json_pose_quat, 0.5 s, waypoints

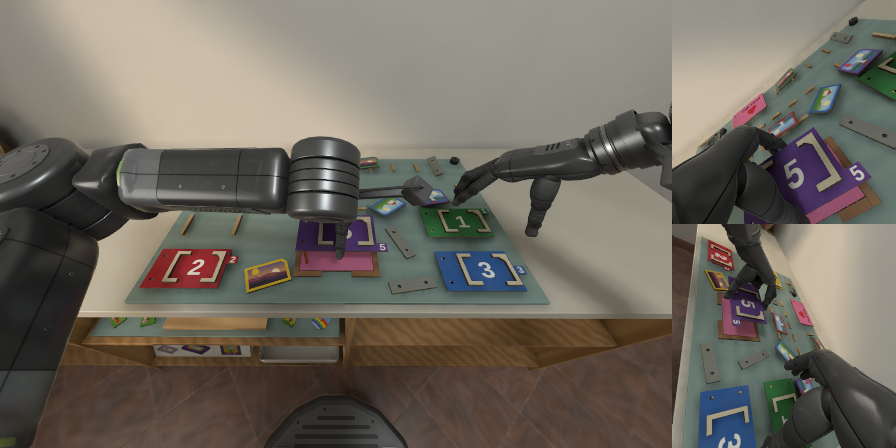R 455 -267 146, -1 0 -100, 64 77 0, 96, tips 15 -12 123, 21 106 124, 4 106 125, -13 107 122, -28 104 102. L 468 -9 86, 0 -2 -100, -100 0 0, 87, tips 14 4 125, 23 -98 127, 6 -96 125, -11 -43 56, -22 -42 51. Base. Head 0 36. Camera 190 -2 420, 66 0 -75, 0 -100 0
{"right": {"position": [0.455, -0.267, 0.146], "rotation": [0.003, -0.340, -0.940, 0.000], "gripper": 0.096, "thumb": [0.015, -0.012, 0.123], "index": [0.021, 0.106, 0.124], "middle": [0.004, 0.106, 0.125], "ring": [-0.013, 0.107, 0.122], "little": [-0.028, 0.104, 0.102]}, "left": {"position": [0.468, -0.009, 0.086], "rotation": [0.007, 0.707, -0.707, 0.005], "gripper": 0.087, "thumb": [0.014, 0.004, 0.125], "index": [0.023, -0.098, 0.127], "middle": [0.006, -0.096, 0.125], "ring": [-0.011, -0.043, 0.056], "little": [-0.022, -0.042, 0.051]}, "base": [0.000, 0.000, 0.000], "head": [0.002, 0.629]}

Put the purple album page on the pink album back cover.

{"right": {"position": [0.455, -0.267, 0.147]}, "left": {"position": [0.466, -0.009, 0.078], "rotation": [0.009, 0.707, -0.707, 0.007], "gripper": 0.072, "thumb": [0.015, -0.009, 0.127], "index": [0.023, -0.097, 0.127], "middle": [0.006, -0.087, 0.125], "ring": [-0.010, -0.042, 0.056]}, "base": [0.000, 0.001, 0.000], "head": [0.002, 0.623]}
